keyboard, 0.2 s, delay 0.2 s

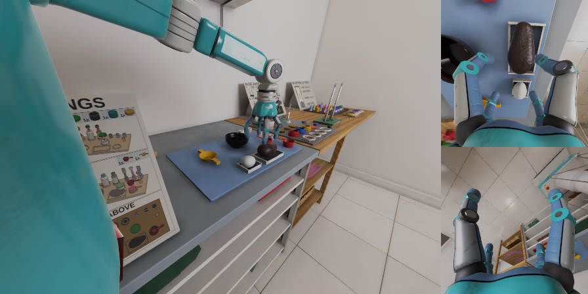R 506 -58 -174, 0 100 0, -64 0 77, 126, tips 0 -73 123, 72 0 123, 0 72 123, -72 0 123. L 153 195 516, 1 100 -1, 100 -1 -6, 87, tips 0 50 123, 50 0 123, 0 -50 123, -50 0 123. Base. Head 50 25. Camera 292, 0 42 91, 100 0 0

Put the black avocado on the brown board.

L> d1 s1
